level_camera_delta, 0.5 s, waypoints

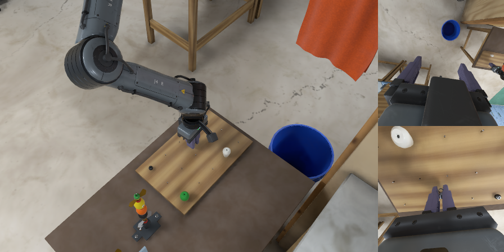R 15 997 590, 1 100 -1, -62 0 -78, 13. L 631 448 937, 0 100 0, -68 0 -74, 94. Base. Camera 1040, 0 84 55, 100 0 0

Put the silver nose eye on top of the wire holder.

R426367374461510459495 L500500500 B500500500
